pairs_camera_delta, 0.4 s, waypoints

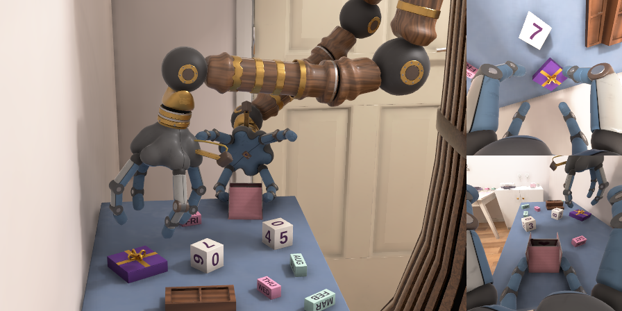R 28 53 1694, -2 50 -86, -70 60 37, 183, tips 0 -142 158, 140 0 161, 2 61 179, -63 -2 179. L -150 111 1424, -23 94 27, 51 35 -79, 104, tips 0 62 179, 63 0 179, 0 -62 179, -62 0 179. Base. Camera 1472, 0 -95 -31

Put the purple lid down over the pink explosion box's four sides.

R: position x=+0 y=+0 z=+0 rotation rx=-0.1 ry=+0.0 rz=+0.0 grip=-15 thumb thumb_x=+0 thumb_y=+0 thumb_z=+0 index index_x=+0 index_y=+0 index_z=+0 middle middle_x=-3 middle_y=-6 middle_z=-1 ring ring_x=+6 ring_y=+3 ring_z=-1 | L: position x=-15 y=+5 z=-16 rotation rx=-0.2 ry=-4.4 rz=+0.5 grip=+1 thumb thumb_x=+0 thumb_y=+0 thumb_z=-1 index index_x=+0 index_y=+0 index_z=+0 middle middle_x=+0 middle_y=+0 middle_z=+0 ring ring_x=+0 ring_y=+0 ring_z=+0 | base forward=+0 left=+0 turn_left=+0.0
